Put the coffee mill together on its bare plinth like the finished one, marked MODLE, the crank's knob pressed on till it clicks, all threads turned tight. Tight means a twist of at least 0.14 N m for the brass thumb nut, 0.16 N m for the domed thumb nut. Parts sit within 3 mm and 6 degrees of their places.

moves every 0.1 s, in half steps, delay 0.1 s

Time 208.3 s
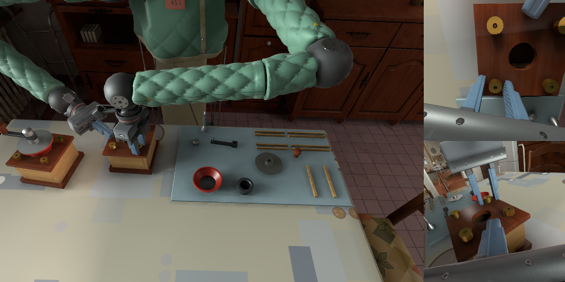C549 R427655386582519446446500416000e286583471 L450656374500600500527500596031e574586390

hold
L500498502500500500478
L502498502
L502498504500508500500
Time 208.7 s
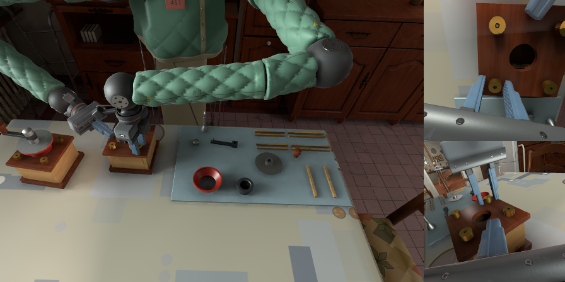C549 R426655386582519446446499416000e286583471 L450656375500600500525500597031e574586390

L502498502500546500500
L502498502498586500500e496490498
L502498502498604500500
L502498502500610500500e490480495
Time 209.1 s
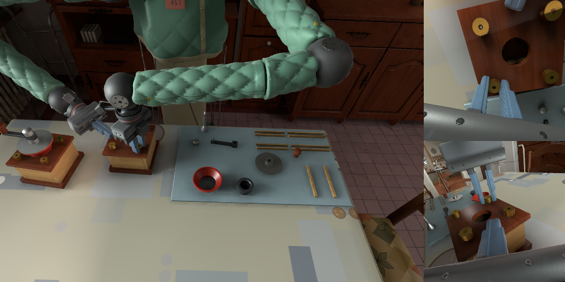C549 R426655386582518446446499416000e286583471 L450656375500600500555500583019e574585390

L502498502500608500500
L502498502498608500500
L502498502498610500500e492488498
L502498502500610500500
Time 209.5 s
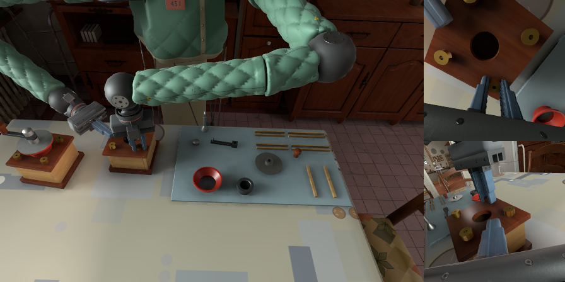C549 R426655386582518446446499416000e286584471 L450656375500600500599501517019e574582389

L502498502500610500500e492490498
L500498502498610500500
R496518502 L500498502498608500500e494490498
L500498502500608500500
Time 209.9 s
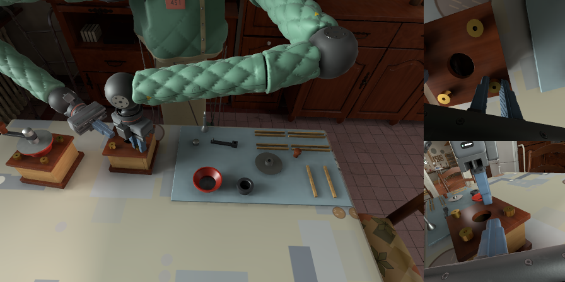C549 R426655386582519446446499416000e286583471 L450656375500600500578500438019e573578389

L500498502500608500500e492492498
L500498502498610500500
L500498502498608500500e492490498
L500498504498610500500
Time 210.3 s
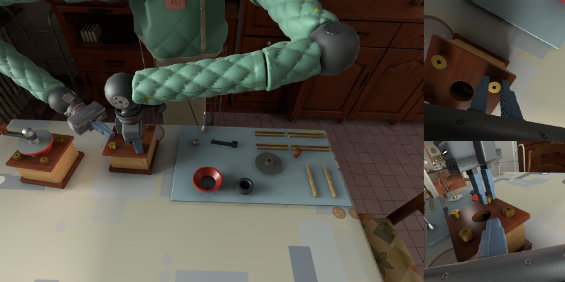C549 R426655386582519446446499416000e286583471 L450656375500600500510500400019e573576389

L500498504498610500500
L500498504498608500500e490494497
L500498504500608500500
L500498504500610500500e492494498
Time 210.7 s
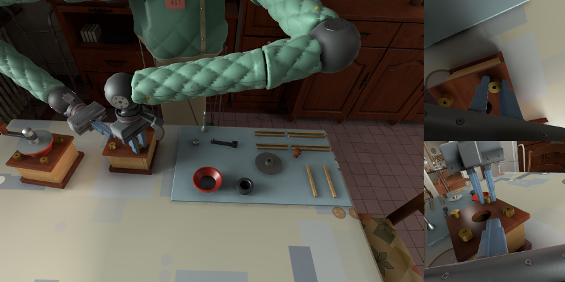C549 R426655386582519446446500416000e286583471 L450656375500600500433500425019e572574389

L500498504500608500500
L500498504500608500500
L500498504500608500500e492498498
Re503502490 L502498504500608500500
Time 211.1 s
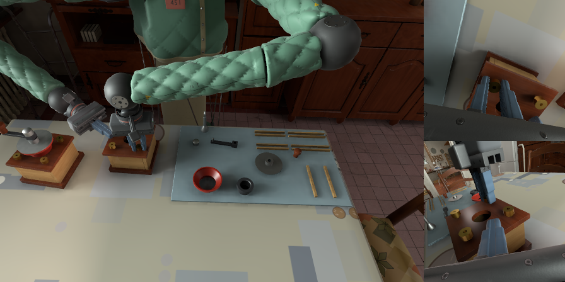C549 R426655386582519446446499416000e286583471 L450656374500600500400500499019e572572389

L502498504498610500500
R498520504 L502498504498608500500e492498498
Re501500488 L502498504500608500500
L502498504500600500500e490496497
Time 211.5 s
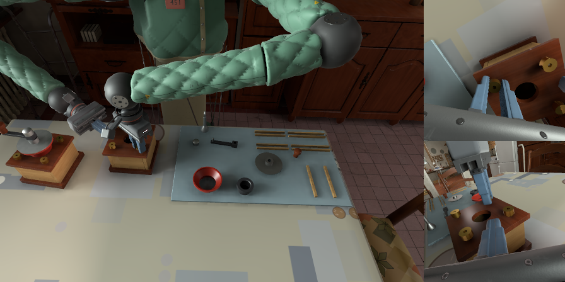C549 R426655386582519446446500416000e286583470 L450656375500600499431500573019e572571389

Re500506496 L502498504500564500500
R496518502
hold
L502498502500500500500
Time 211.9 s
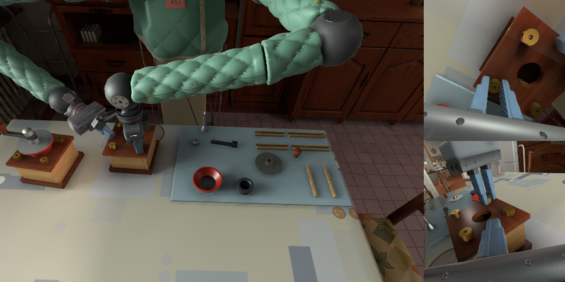C549 R426655386582519446446500416000e286583471 L450656375499600500473500596019e572570389

hold
L502498502500492500510
L502498502500454500509
L502498502500412500500e492508498
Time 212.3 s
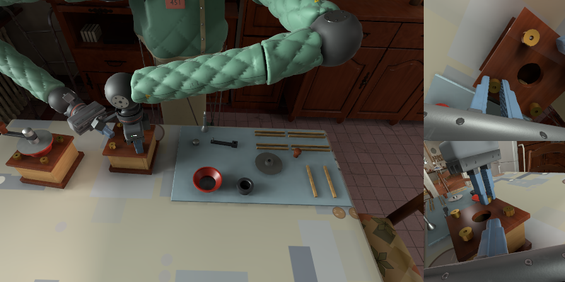C549 R426655386582519446446500416000e286583471 L450656375499600500466500594019e572570389

Re503502490 L502498504500394500500
L500496502500390500500e492508498
L500498502502390500500
L500494500500392500500e496508498
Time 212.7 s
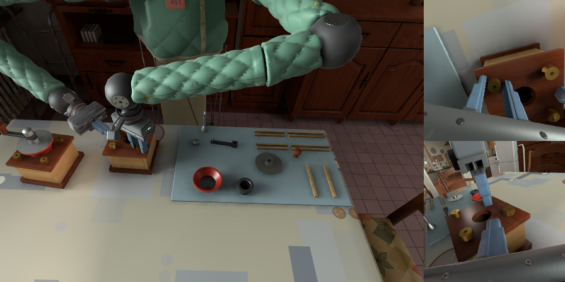C549 R426655386582519446446500416000e286583471 L450656375500600500409500542028e572571389

L502500502500392500500e494504500
L502498502500390500500
L502498502500390500500
L502498502500392500500e498510498
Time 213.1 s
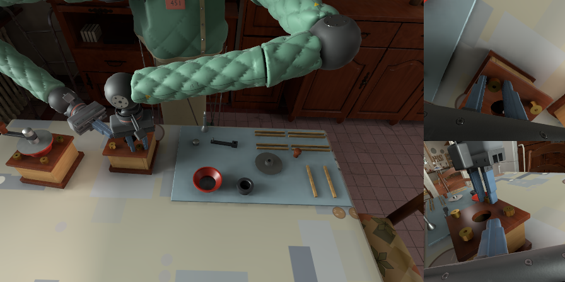C549 R426655386582519446446500416000e286584472 L450656375500600500407500462028e572572389

Re503496484 L502498502500390500500
L500498502500390500500
L500498502500390502500
L502500502500392502500e498516500
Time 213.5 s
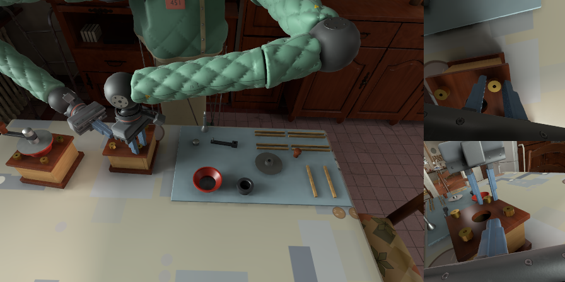C549 R426655386582519446446500416000e286583471 L450656375500600500465500406028e572574389

R498520504 L502496502500392500500
L500496500500390500500
L500498500500392500500e498518500
R496520502e501500490 L502498502502392500500e500512502
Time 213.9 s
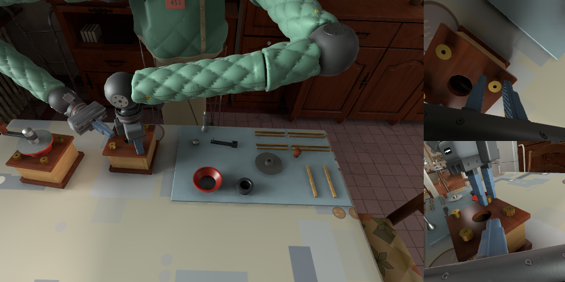C549 R426655386582519446446499416000e286583471 L450656375500600499546500411028e573577389

L502498502502390502500
L502500502500392500500e498516500
L502498502500392500500
R496518502 L500498502500392500500e498514500
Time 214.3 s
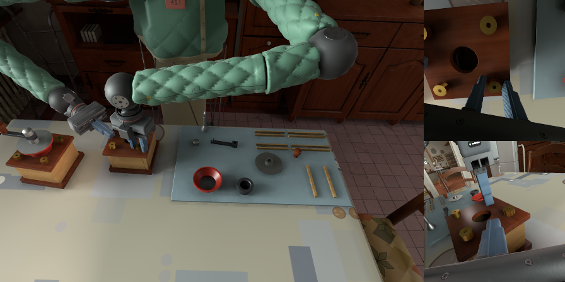C549 R426655386582518446446500416000e286583471 L450656375500600500596500474028e573579389

L500498502500392500500
L500496502500390500500
L502498502500394500500e496516500
L502498502500390500500
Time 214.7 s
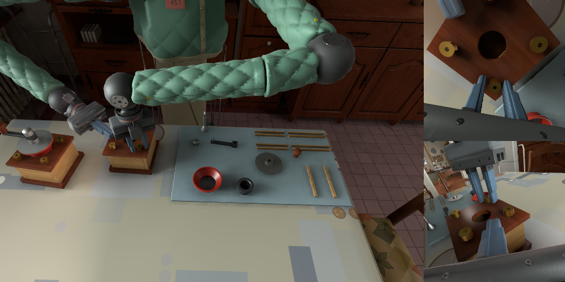C549 R426655386582519446446500416000e286583471 L450656375500600500585500553028e574583390

L502496502500392502500
L502498502500400502500e500518502
L502500502500438500500
hold
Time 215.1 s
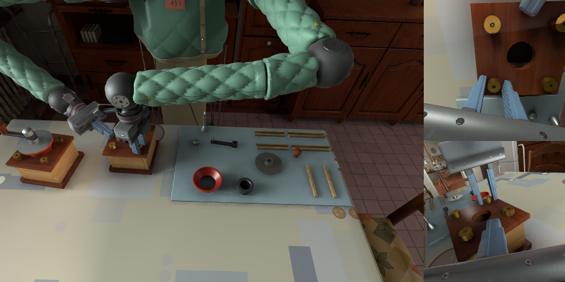C549 R426655386582519446446500416000e286584472 L450656375499600500525500597028e575586390

L500498502
L500496500500500500500
L502498502500508500481
L502498502500546500500
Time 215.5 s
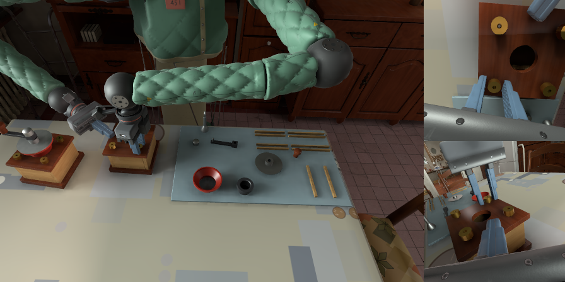C549 R426655386582519446446500416000e286584471 L450656375500600500522500598028e574586390

L502498502500586500500
L502498502498606500500e490482495
Re503498486 L502498502498608500500
L500498502500610500500
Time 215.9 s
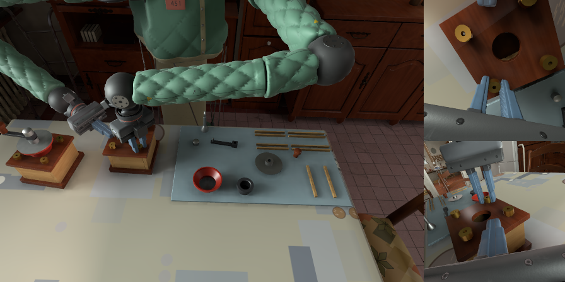C549 R426655386582519446446499416000e286584472 L450656375500600500576500565019e574584390

L502498500500612500500
L500498500500612500500e494492498
L500498500498608500500
L500498500498610500500e494488498
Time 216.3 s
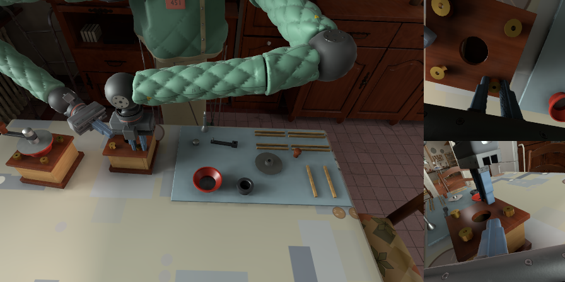C549 R426655386582519446446499416000e286583471 L450656375500600500599500487019e574581389

R498520502e500504492 L500498500498608500500
Re500506494 L500498502498608500500
R496520504 L500498502498608500500
L500498502498610500500e492490498
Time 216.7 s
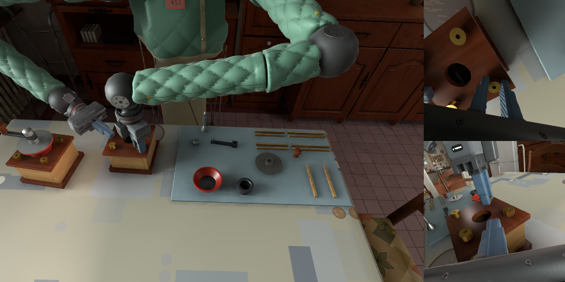C549 R427655386582519446446500416000e286584471 L450656375500600500559500419019e573578389

L500498502498610500500
R496518502 L500498502498608500500e492492498
L500498502498612500500
L500498502498612500500e492490498
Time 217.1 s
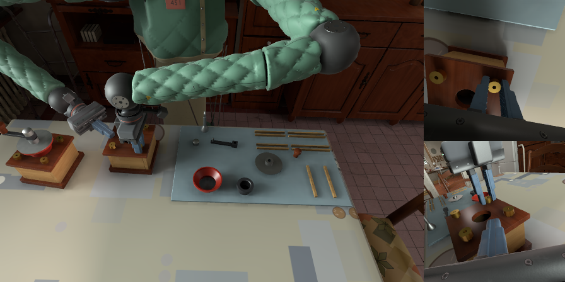C549 R426655386582519446446500416000e286584471 L450656375500600500480500402019e573575389

L500498502498608500500
L500498502498608500500
L500498502500608500500e492494498
L500498504500610502500
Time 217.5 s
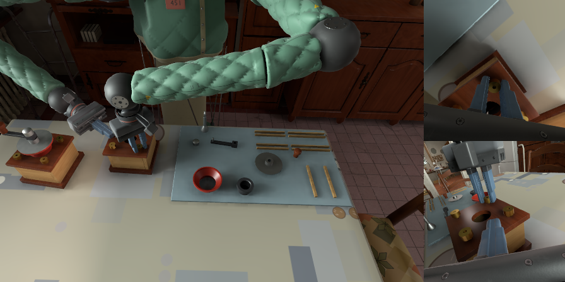C549 R426655386582519446446500416000e286584472 L450656375500600500415500448019e572573389

L500498504500612502500e494496498
L500498504500610500500
L500498504500608500500
R498518504 L500498504500610500500e492500498
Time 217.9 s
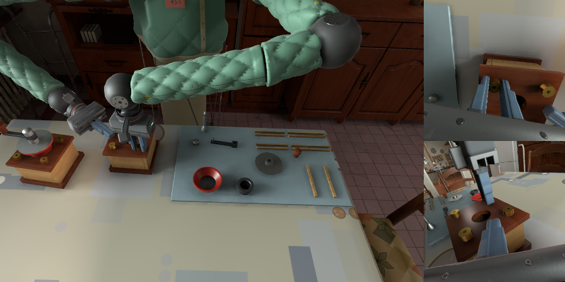C549 R426655386582519446446500416000e286583471 L450656375500600500404500528019e572571389

Re500504494 L500498504500610500500
L502498502500612500500e492496498
Re500504494 L502498502500602502500
L502498502500562502500
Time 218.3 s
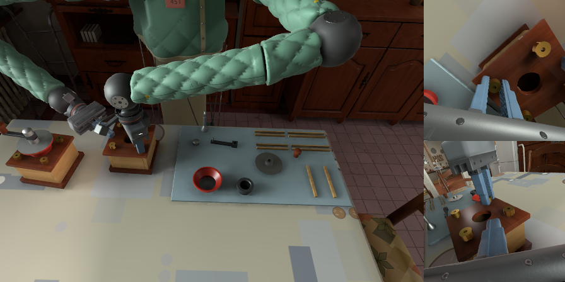C549 R426655386582519447446500416000e286583470 L450656375500600500456500590019e571570389

L502498502500522500500
hold
hold
L502498502500454500510e492502498
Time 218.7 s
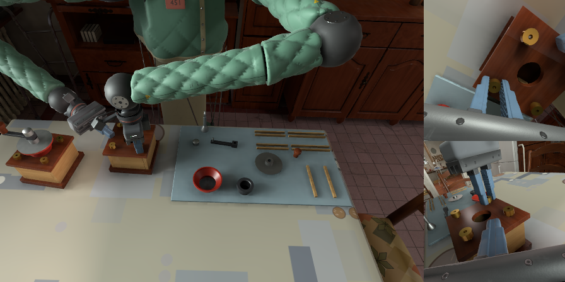C549 R426655386582519446446500416000e286584471 L450656375500600500473500596019e572570389

Re503500488 L502498502500406500509
L502498502500390500500e492508498
Re502508496 L500498502500392500500
L500496502500390500500e492506498
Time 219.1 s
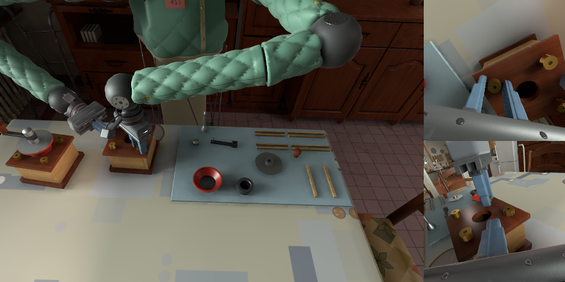C549 R426655386582519447446500416000e286583470 L450656375500600500420500560028e572571389

Re500504494 L502500504500392500500
L502494500500390500500e496508498
Re502504492 L502498502500392500500
R496520502 L500496500500390500500
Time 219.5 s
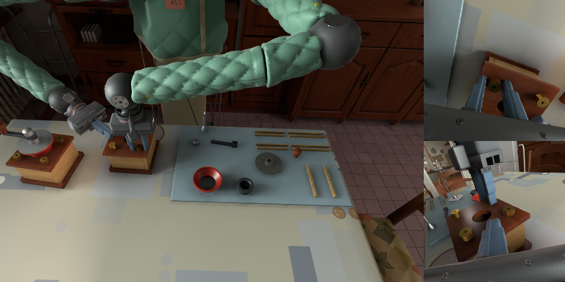C549 R426655386582519447446500416000e286583471 L450656375500600500402500482028e572572389

L500500502500392500500e496510498
L502498502500392500500
L502498502500392500500e500514500
L502498502500392502500e498514500
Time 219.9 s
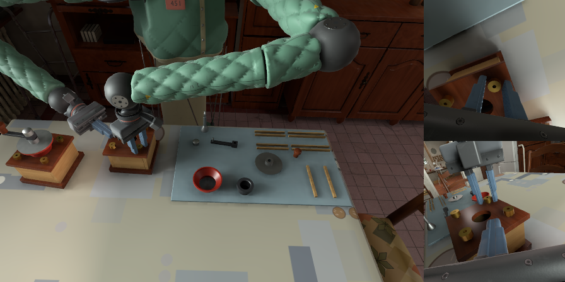C549 R426655386582518446446499416000e286584471 L450656375500600500446500416028e572574389

R498518502 L502500502500390502500
L500498502500390500500e498514500
Re503500490 L500496500502390500500e494508498
L500498500502390500500
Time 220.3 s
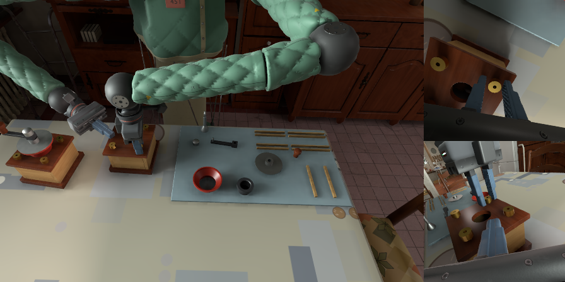C549 R426655386582519447446500416000e286582470 L450656375500600500526500404028e573576389

R498520504 L502502504500390500500
L502494502500392500500e498512500
R496518502 L502498502500390500500
L502498502500390500500
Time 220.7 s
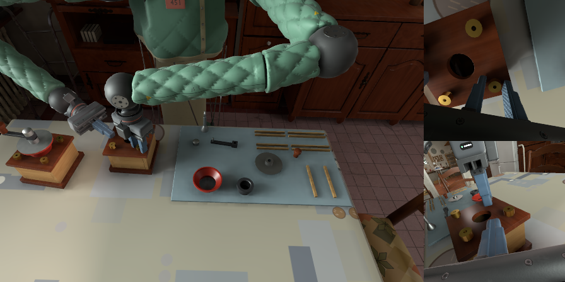C549 R427655386582519446446500416000e286583471 L450656375500600500589500455028e573578389

L500498502500392502500e496514500
L500498500500392502500
L502496502500390500500
L502498502500392500500e496518500
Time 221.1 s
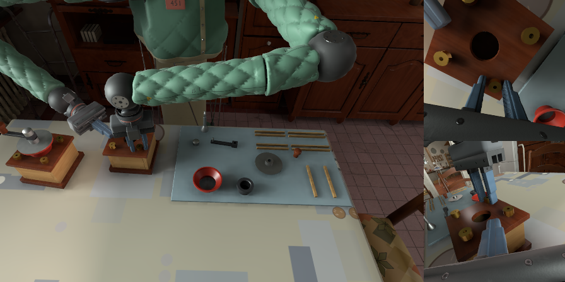C549 R426655386582519446446500416000e286584472 L450656375499600500594501535028e574581389

Re505498484 L502500502500392500500
L502498502500390500500
L502496502500398500500
L500500502500436502500
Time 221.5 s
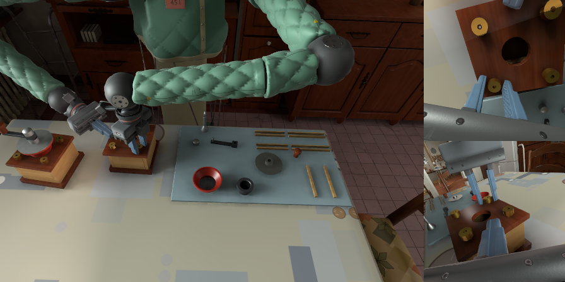C549 R426655386582519446446500416000e286583471 L450656375500600500539500592028e574584390

L500498502500478502500
L502498502500496500500
hold
L500498502500508500481
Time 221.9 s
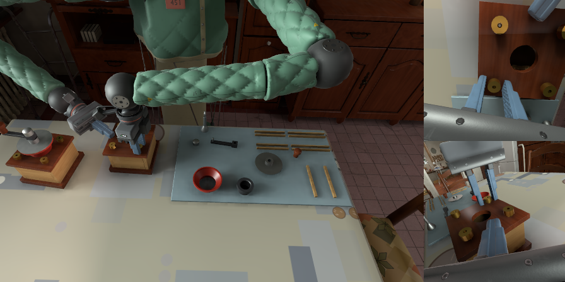C549 R426655386582519446446500416000e286584471 L450656375499600500521500598028e574586390

L500498502500546500500
L502498502500588500500e490482495
L502498502498606500500
L502498500498608500500
